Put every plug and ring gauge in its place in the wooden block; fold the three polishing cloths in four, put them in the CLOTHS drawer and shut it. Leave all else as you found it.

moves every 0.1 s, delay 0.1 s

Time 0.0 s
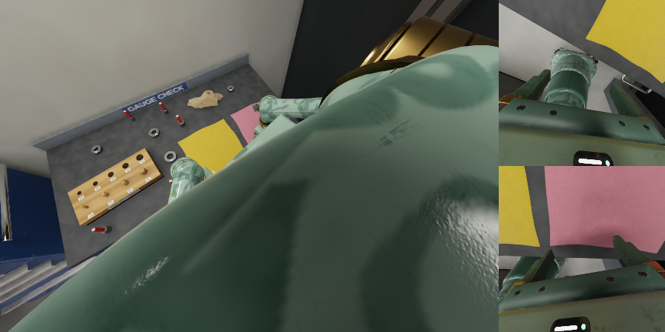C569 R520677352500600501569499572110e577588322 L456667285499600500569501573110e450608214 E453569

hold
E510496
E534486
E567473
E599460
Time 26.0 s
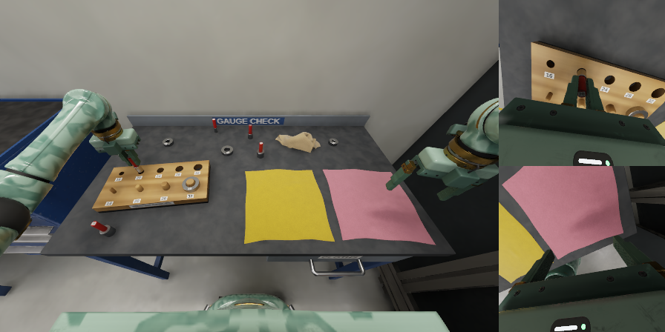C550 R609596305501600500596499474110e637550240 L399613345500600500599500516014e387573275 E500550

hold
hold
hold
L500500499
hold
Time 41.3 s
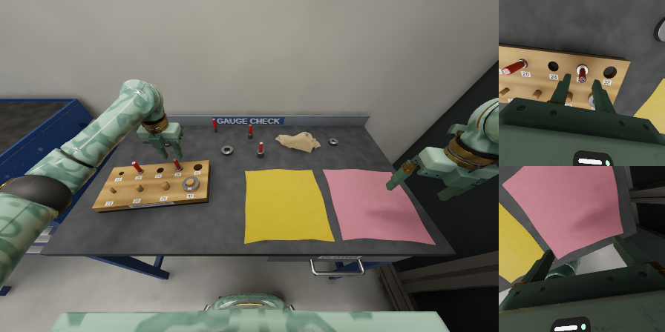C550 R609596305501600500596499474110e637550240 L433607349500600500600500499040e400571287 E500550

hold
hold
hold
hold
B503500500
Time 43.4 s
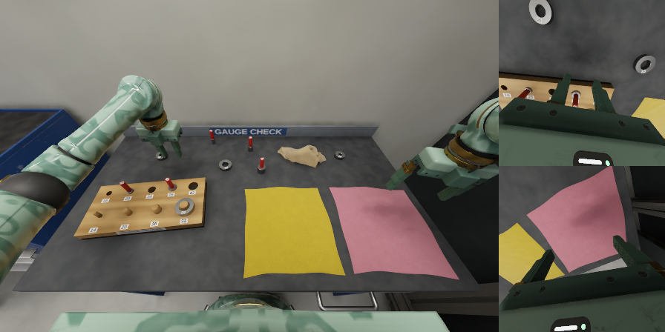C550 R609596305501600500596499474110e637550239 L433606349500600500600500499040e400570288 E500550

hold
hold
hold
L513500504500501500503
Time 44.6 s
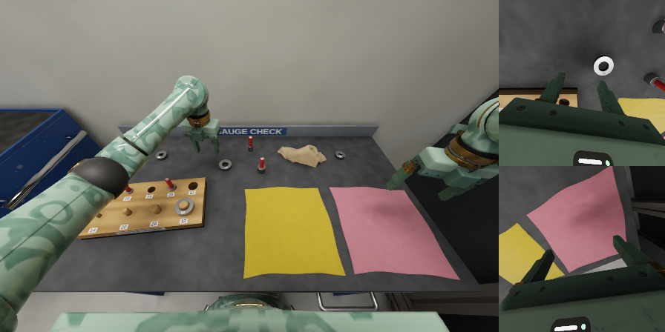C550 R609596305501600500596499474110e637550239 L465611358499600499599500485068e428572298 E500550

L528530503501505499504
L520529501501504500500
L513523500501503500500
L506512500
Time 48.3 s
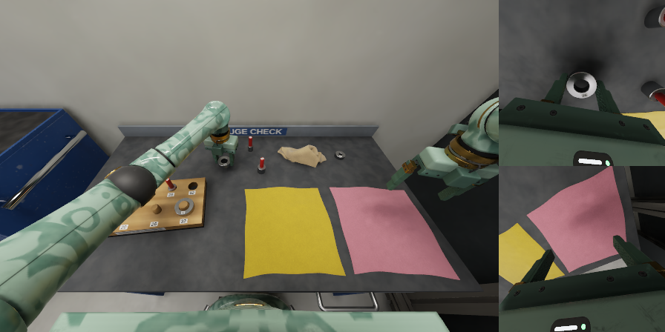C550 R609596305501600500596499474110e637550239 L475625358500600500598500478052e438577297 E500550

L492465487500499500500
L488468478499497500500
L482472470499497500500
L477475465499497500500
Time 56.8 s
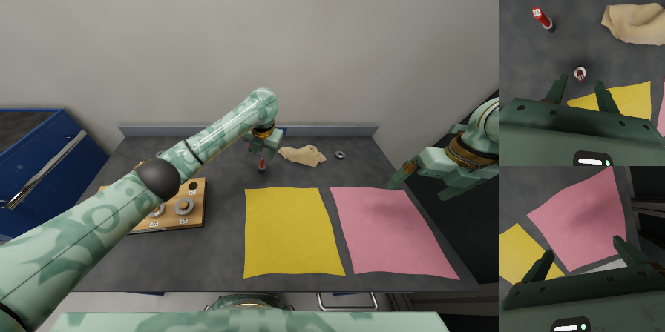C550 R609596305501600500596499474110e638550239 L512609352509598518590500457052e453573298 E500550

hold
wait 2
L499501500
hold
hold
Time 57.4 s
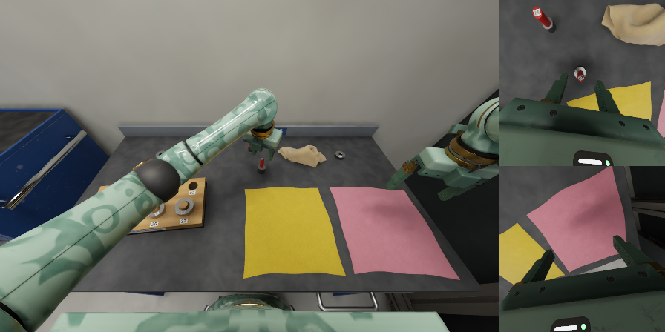C550 R609596305501600500596499474110e637550239 L512610352509598519590500457052e452573298 E500550

hold
L501507501500500500494
L501515502500500500486
L501522503
L502525503500500500496
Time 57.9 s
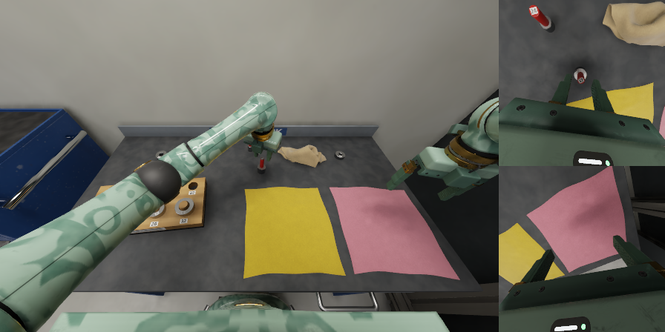C550 R609596305501600500596499474110e637550239 L512614353509598518590500457038e453575297 E500550

L501521502
L500514502
L500507501
L500502500
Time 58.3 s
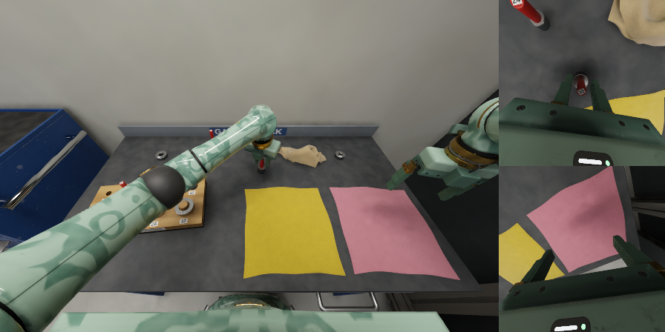C550 R609596305501600500596499474110e637550239 L513622354509598518590500457034e455576296 E500550

hold
hold
L500499499501500500466
hold
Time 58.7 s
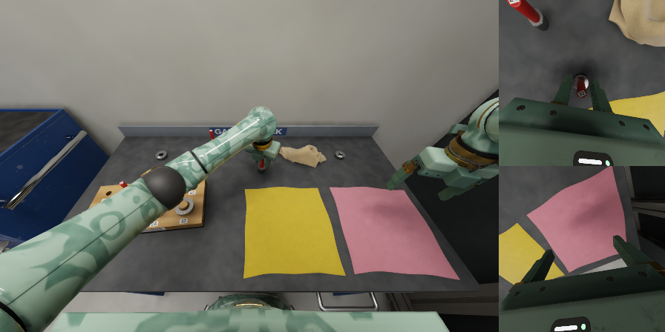C550 R609596305501600500596499474110e637550239 L513623354509598519590500457029e455576296 E500550

hold
hold
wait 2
L500488500
L500476500
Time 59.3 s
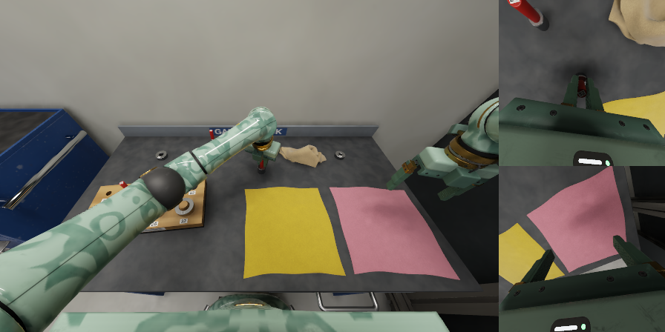C550 R609596305501600500596499474110e637550239 L513622354509598519590500457015e454577295 E500550

L498471499500499500500
L496472498500498500500
L487477495499496500500
L476483491499495500500
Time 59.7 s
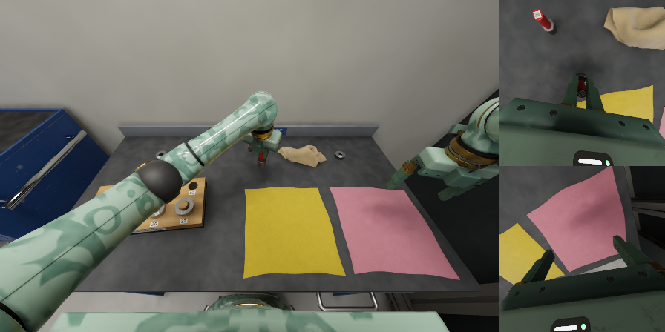C550 R609596305501600500596499474110e637550239 L510610353508598519592500460015e451573298 E500550

L465487487500494500500
L459490484500494500500
L455492483499494500500
L454494483499494500500
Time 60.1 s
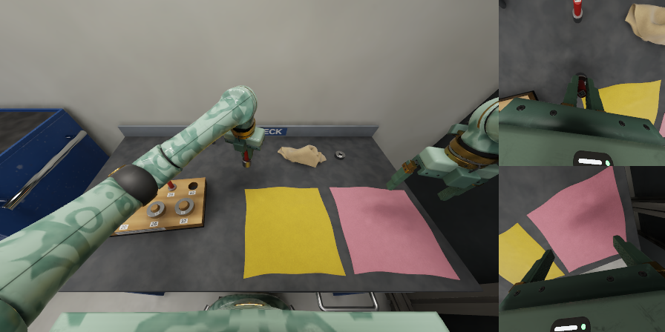C550 R609596305501600500596499474110e637550239 L493605347507598521595500468015e434577297 E500550

L456497483499494500500e459504491
L459499484499494501500e463503489
L460500484499494501500e463500488
L460500484499494500500e462499486
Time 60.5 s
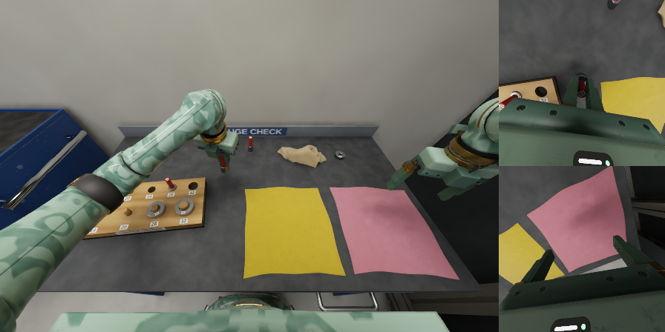C550 R609596305501600500596499474110e637550239 L475604340505598521597500476015e416578292 E500550

L460500484499494500500e463499484
L461501485499494500500
L464502486499494500500
L468502489500494501500
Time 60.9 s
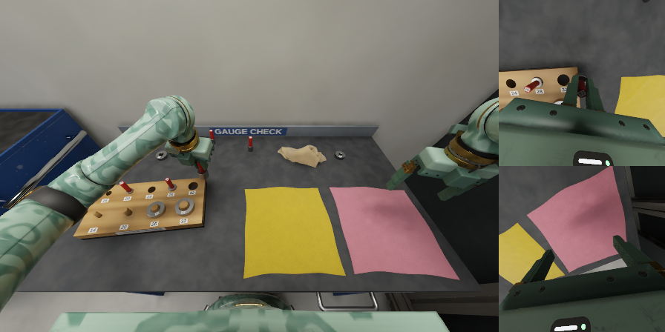C550 R609596305501600500596499474110e638550239 L458605333504598521599499485015e401578284 E500550

L476506494500495501500
L484510499499497500500
L492507500
hold
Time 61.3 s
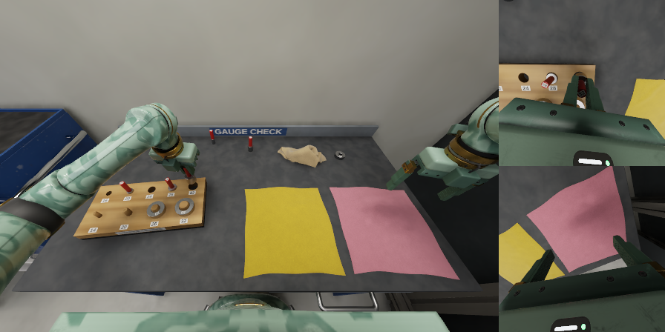C550 R609596305501600500596499474110e638550239 L451608332502598520600500490015e396579279 E500550

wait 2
L500499500
hold
L500502499e502506498
L501505497
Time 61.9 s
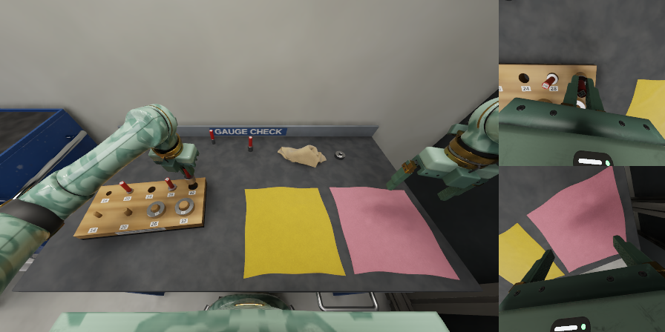C550 R609596305501600500596499474110e638550239 L451609332502598520599500490015e396580279 E500550

L501507497
L501509497
L500508498
L500505499
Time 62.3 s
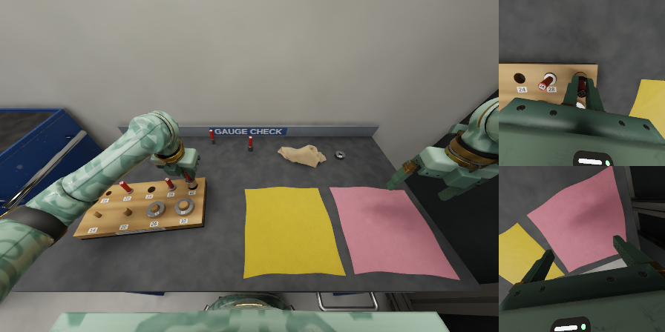C550 R609596305501600500596499474110e638550239 L451612331502598520599500490015e397582277 E500550

hold
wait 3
L500500499
L500501499
L500501499
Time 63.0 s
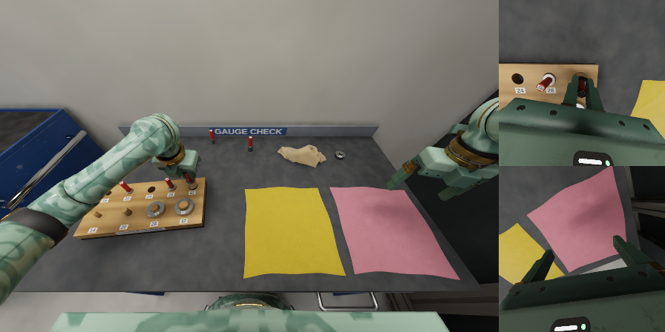C550 R609596305501600500596499474110e638550239 L451613331502598520599500490015e397583277 E500550

L500502500
L500502500
L500502500
L500502499
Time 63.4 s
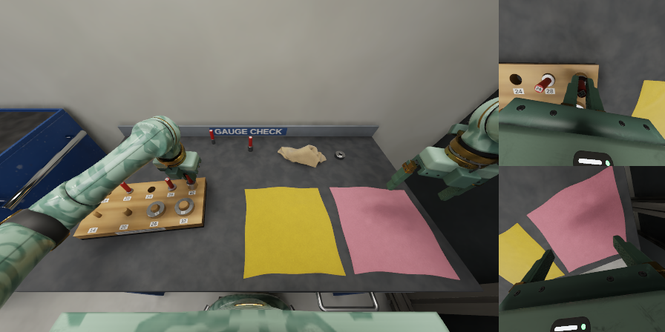C550 R609596305501600500596499474110e638550239 L451615331502598520599500490015e397584276 E500550

L500502499
hold
hold
hold
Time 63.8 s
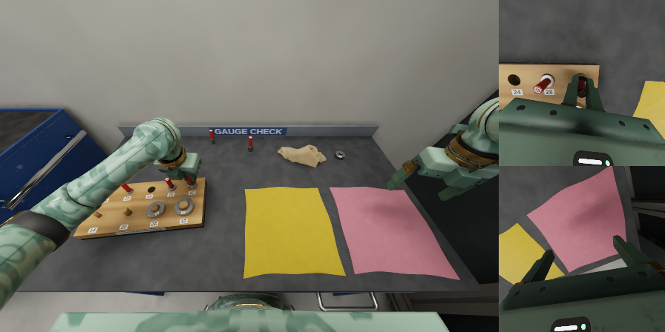C550 R609596305501600500596499474110e638550239 L451616331502598520599500490015e397584276 E500550

L500501499
L500502499
L500503500
L500504500
L500505499
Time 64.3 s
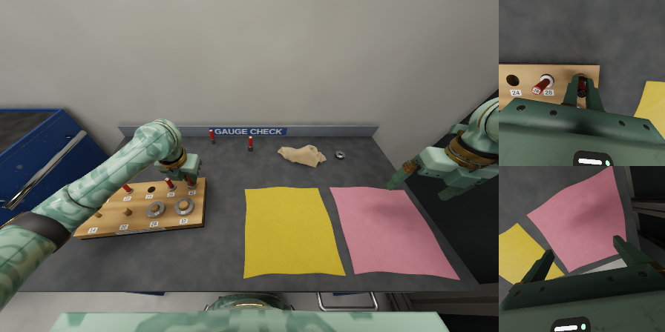C550 R609596305501600500596499474110e638550239 L451617331502598520599500490015e398586275 E500550

L500505499
L500504500
L500502500
hold
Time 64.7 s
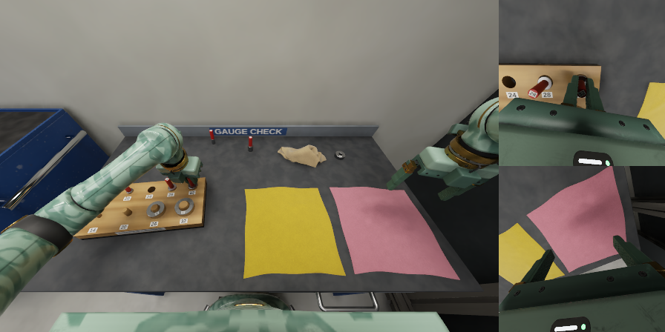C550 R609596305501600500596499474110e638550239 L451619331502598520599500490015e398587274 E500550

hold
L500500499500500500523
L500501499
hold
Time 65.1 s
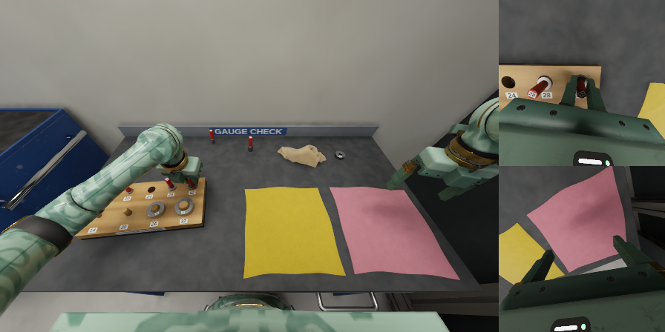C550 R609596305501600500596499474110e638550239 L451620331502598520599500490038e398587274 E500550

hold
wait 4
L500491500
L500482500
L499475499e496487509
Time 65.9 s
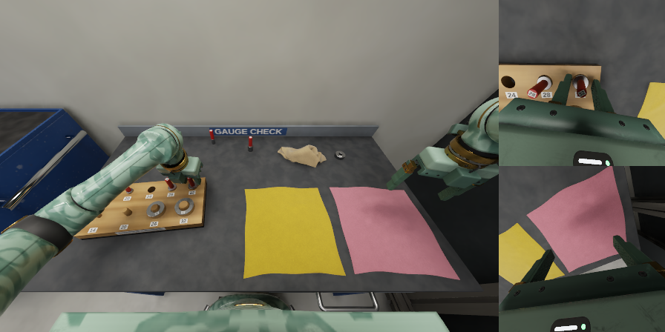C550 R609596305501600500596499474110e638550239 L451617331502598520599500490038e397584276 E500550

L499471499e496484510
L500475499
L500483499
L500492500
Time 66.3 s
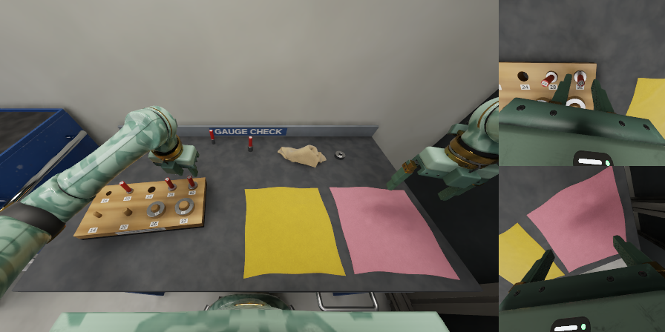C550 R609596305501600500596499474110e638550239 L451607331502598521599500490038e396579279 E500550

hold
hold
hold
L509499506502501500503
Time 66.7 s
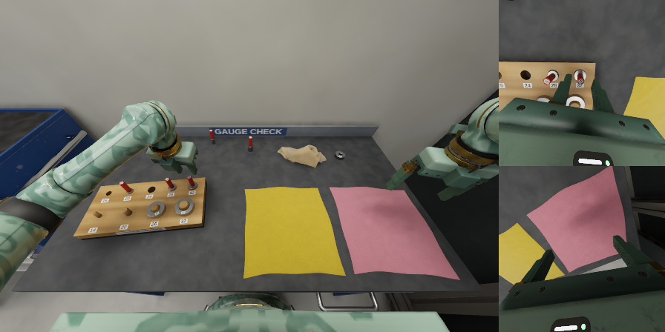C550 R609596305501600500596499474110e637550240 L451605331502598520599500490038e395578280 E500550

L519498514504502500504
L528498522505504499500
L533499526506505499500
L534498528507505499500e537511513
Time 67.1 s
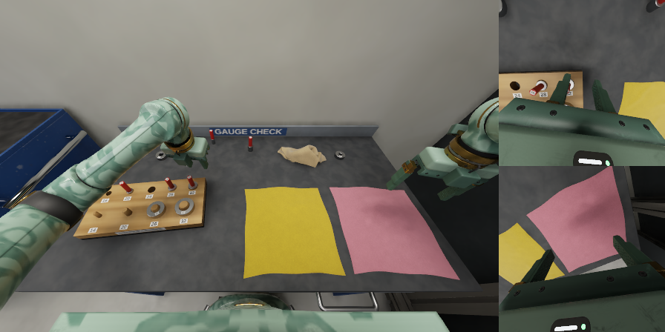C550 R609596305501600500596499474110e637550239 L462605340504596526599500485042e406580286 E500550

L534498529507505498504
L533499529507505498500
L532498530508505499500
L531499531508505499500
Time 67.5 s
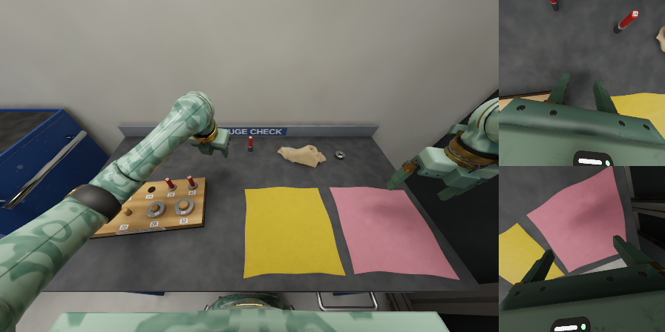C550 R609596305501600500596499474110e637550239 L477605353508593535597500477046e422583291 E500550

L531502531508505498503
L529505532508505497500
L528507533508505497500
L528510533509505497500
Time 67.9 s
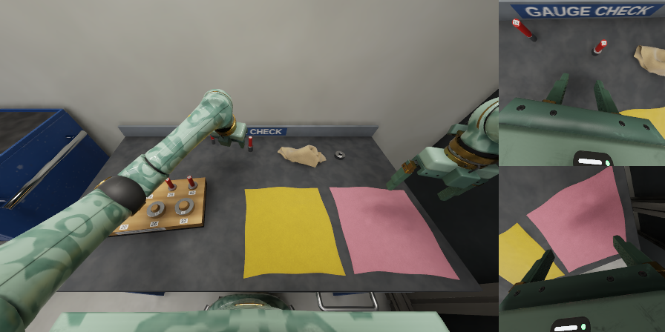C550 R609596305501600500596499474110e637550240 L488607365513590542596500471049e431581294 E500550

L526511532509504497500
L520509526507503498500
L513506518505502499500
L506503509503502499500
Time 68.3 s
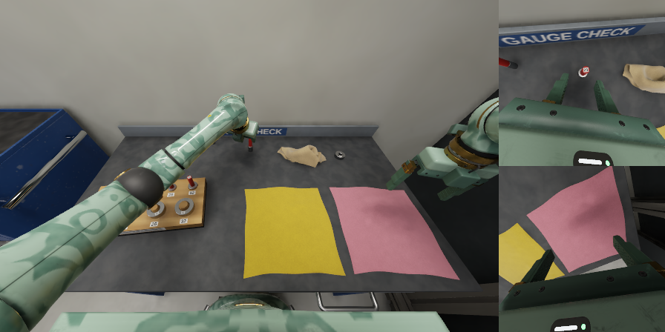C550 R609596305501600500596499474110e637550239 L498611378518585549594500466049e442578296 E500550

hold
hold
hold
L502506504500500500497
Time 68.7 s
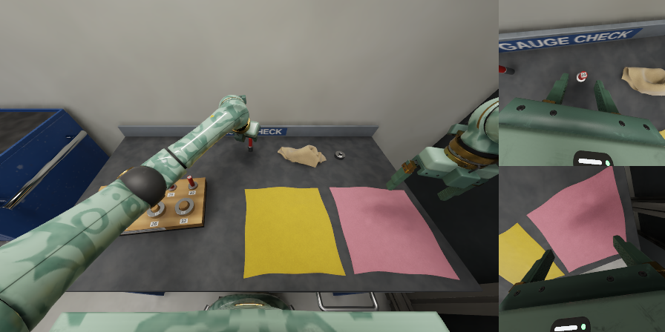C550 R609596305501600500596499474110e637550240 L499612379519584551593500465049e443577297 E500550

L504513508500500500489
L505519511
L505522513501500500496
L504518511
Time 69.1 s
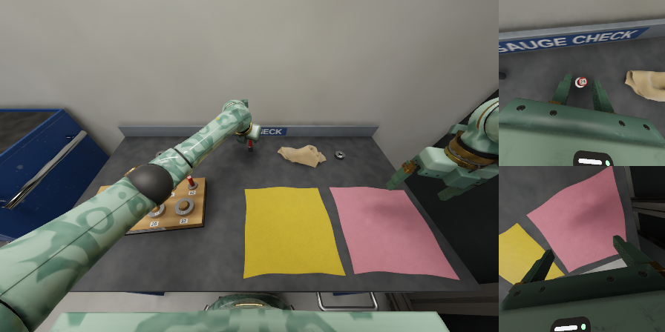C550 R609596305501600500596499474110e637550239 L501619383519584551593500464033e447576297 E500550

L503512508
L502506504
hold
hold
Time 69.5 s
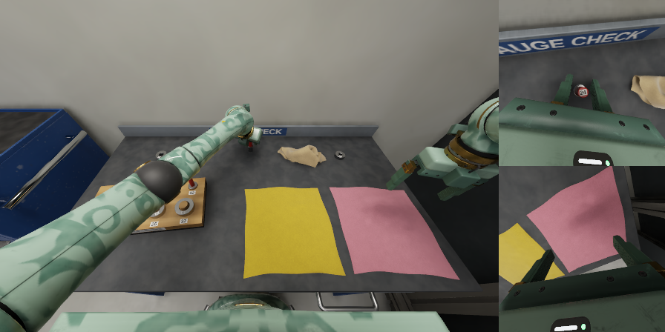C550 R609596305501600500596499474110e637550239 L502623386519584551593500464034e453573297 E500550

hold
L500499500500500500466
hold
L500499499
hold
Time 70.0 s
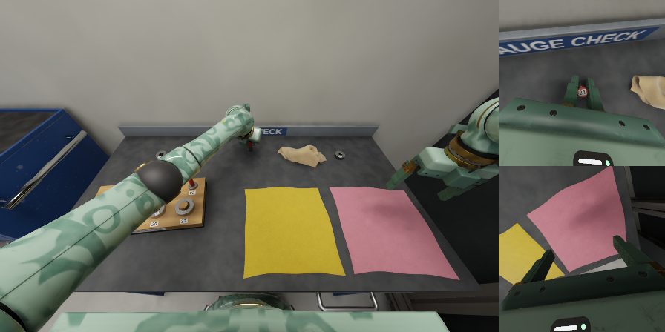C550 R609596305501600500596499474110e637550239 L503623386519584551593500464014e453573297 E500550

hold
hold
L500488499
L500475498
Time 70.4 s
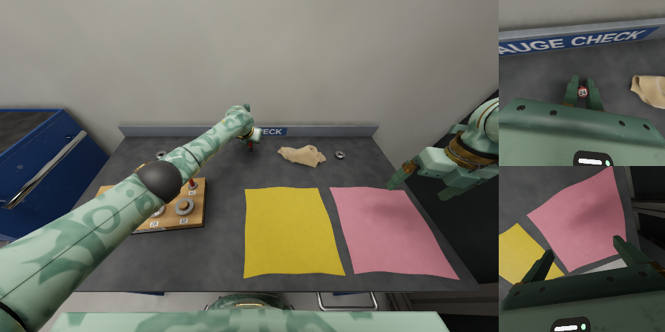C550 R609596305501600500596499474110e637550239 L503622386519584551593500464014e452573297 E500550

L498470496500499500500
L495471493500498500500
L489474490499498500500
L482478487499497500500
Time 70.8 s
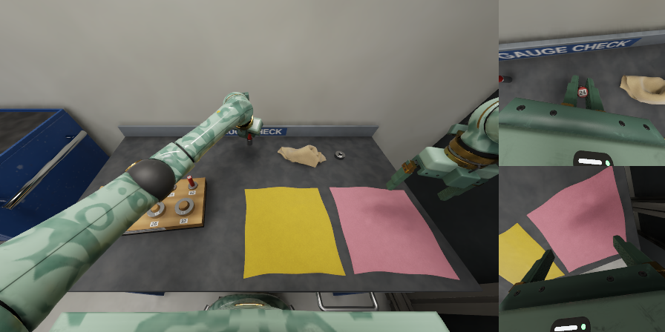C550 R609596305501600500596499474110e637550239 L501610384518584552594500466014e449573298 E500550

L474482483500497499500e468511496
L467483479500497500500
L461485477499496500500
L458487476499496500500
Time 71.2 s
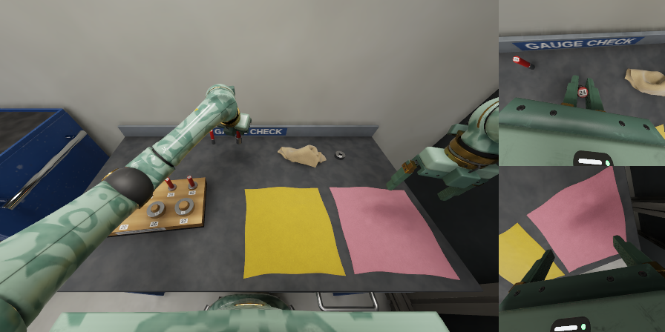C550 R609596305501600500596499474110e638550239 L486602375516584553596500472014e432579295 E500550

L456489475499497500500
L455491474499497500500
L456494475499496500500
L458497476499496501500
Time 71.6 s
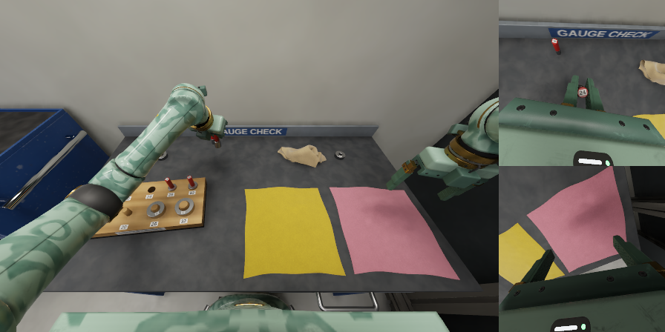C550 R609596305501600500596499474110e638550239 L470598365514584553597500475014e419583290 E500550

L460499477499496501500
L460500478500495500500
L459500479500495500500
L458500479499495500500
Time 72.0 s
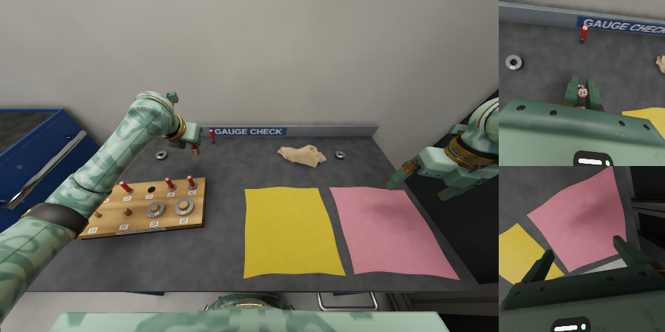C550 R609596305501600500596499474110e638550239 L450597354509583554599500483014e400584278 E500550

L457501478499494500500
L458501478499494500500
L460501478499494500500
L463501479500494500500
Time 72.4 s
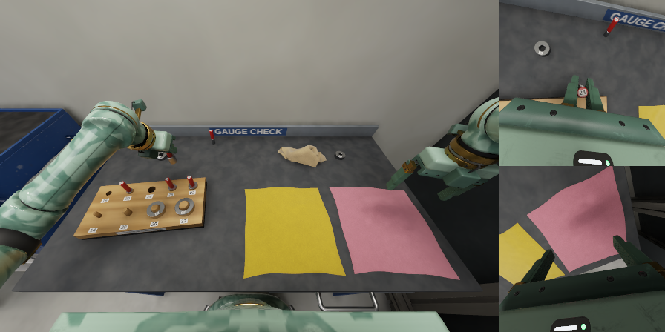C550 R609596305501600500596499474110e638550239 L432598344505584554600500492014e385581265 E500550

L467502480500494500500
L471504479500495500500
L477512479500497500500
L482520480
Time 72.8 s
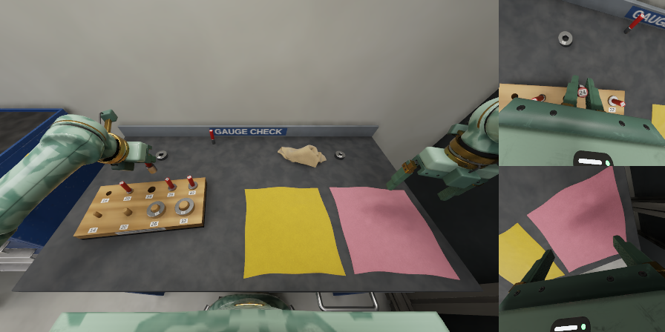C550 R609596305501600500596499474110e638550239 L419601335501584555600500498014e375576252 E500550

L488522484499499501500
L493518488e496502483
L497510494
L499503498500500500500
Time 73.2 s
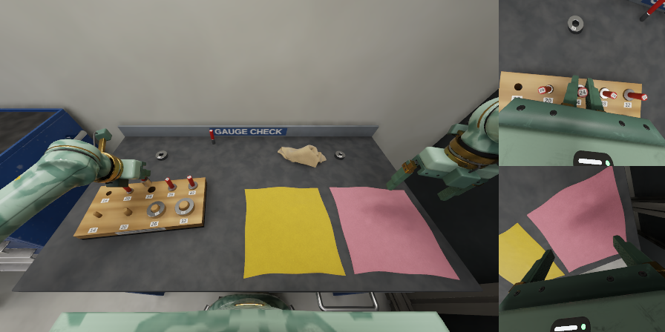C550 R609596305501600500596499474110e638550240 L416608331500584554600500499014e373576244 E500550

hold
hold
L501502499
L502505498
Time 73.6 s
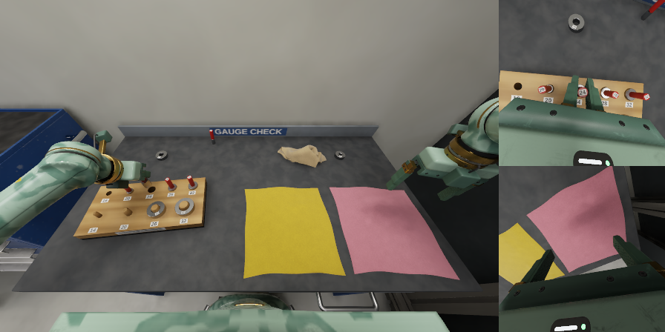C550 R609596305501600500596499474110e638550239 L416609330500584554600500499014e373577244 E500550

L501507498
L501508498
L501507498
L500505499
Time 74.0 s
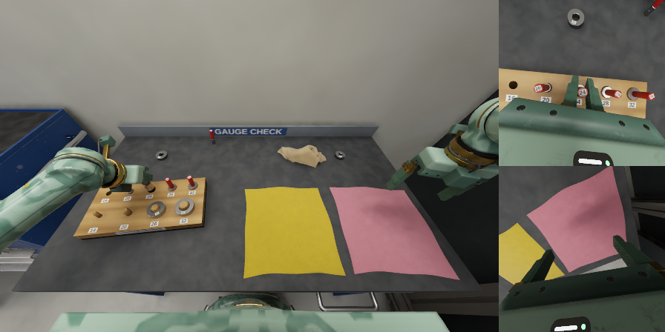C550 R609596305501600500596499474110e638550239 L416613330500584554600500499014e373578243 E500550

hold
hold
hold
L500500500
hold
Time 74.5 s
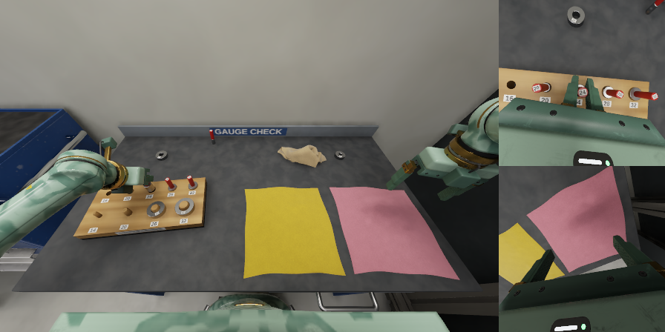C550 R609596305501600500596499474110e638550240 L416613330500584554600500499014e373578242 E500550

L500501499
L500502499
L500503500
L500503500
